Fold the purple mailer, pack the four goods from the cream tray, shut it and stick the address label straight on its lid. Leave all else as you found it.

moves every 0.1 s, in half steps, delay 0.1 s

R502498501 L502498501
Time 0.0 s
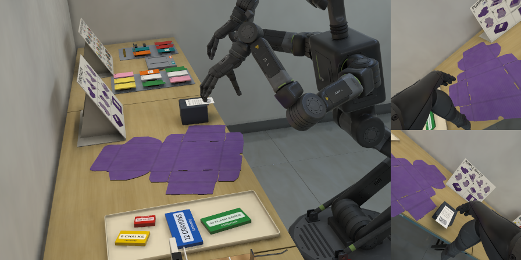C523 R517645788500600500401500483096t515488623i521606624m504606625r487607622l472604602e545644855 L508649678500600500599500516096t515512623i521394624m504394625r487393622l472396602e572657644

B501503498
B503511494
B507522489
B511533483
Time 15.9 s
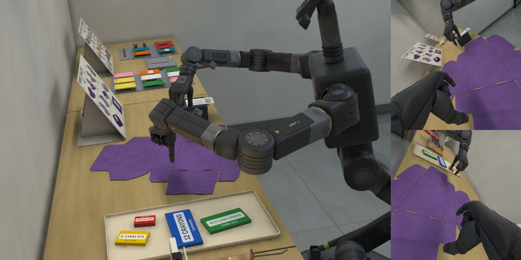C523 R470688742495599488458487410041t515507622i516583617m506544575r490540566l479539560e552657796 L460688653497599514519514403041t515495623i516420612m506457574r490460566l478461560e526657580

R471538501499500502500t501511483i500494490 L470538503t500488483i500503493e485512526
R472538502t500504491i500498494 L472538502t501490490i500502498l500500499e488510525
R477540502t499501497i499500499 L477540502t500491502i502511495m500500498r500500498l501500498
R479542501t499504500i500495499m500500498r500500499l500500499 L479542501t500501500i500501498m500499500r499500500l501500500
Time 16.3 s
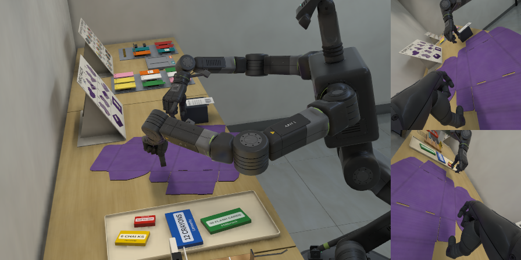C523 R464697743495599487458486410032t515514610i516578608m506544575r490540566l479539560e549660792 L454696654497599514519514403025t516482614i517427607m506457573r490460565l479461559e524660585

R482542500t500502497i500499499m500500499l501500500 L483542503t499497496i500503499m500500499r499500500
R484540501t500504500i500496499l500500499 L483540503t500502493i499495501m500500501r500500501l500500501
R488538501t501500498i500502499m500500501l501500500 L488538503
R493534501r500500501 L492534503t500502498
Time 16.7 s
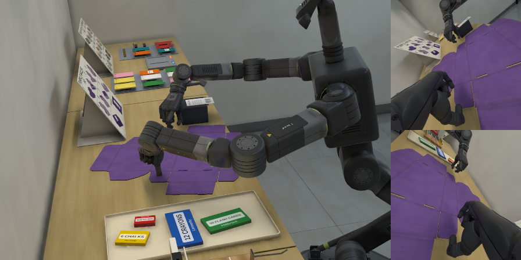C523 R461705743495599487458486410028t516517608i516576608m506544574r490540565l479539559e546664789 L450705654497599514519514403029t516483608i516423607m506456574r490460566l479461560e522664589

R496532498e494508490 L499532502t500501499
R498526499 L501528503
R501522498 L502522501
R503520499 L502520501
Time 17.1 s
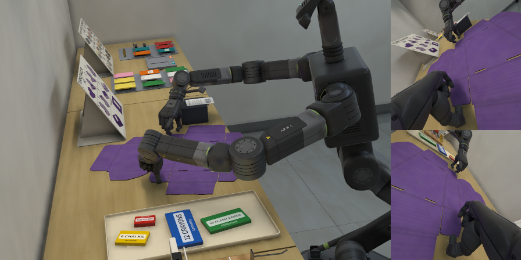C523 R460711743494599487458486410029t516516607i516578607m506544574r490540566l479539559e546666787 L450711655497599514519514403029t516484607i516423607m506456574r490460566l479461560e522667590

R503514499 L503514499
R503506499
hold
Rt500499500
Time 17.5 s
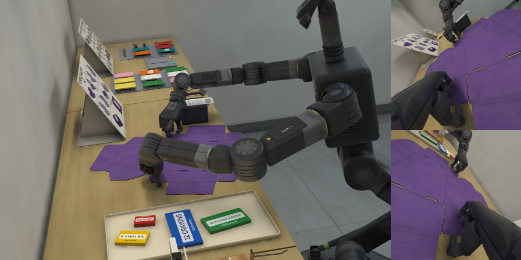C523 R461712743494599487458486410029t516517607i516578607m506544574r490540566l479539559e546666787 L450712655497599514519514403029t516483607i516423607m506456574r490460566l479461560e523667590

hold
R502504496 L501502503
R502502487 L502500510
R501498480 L504496520t501501500
R501484480 L505484518
R501470483 L506468516e495482502
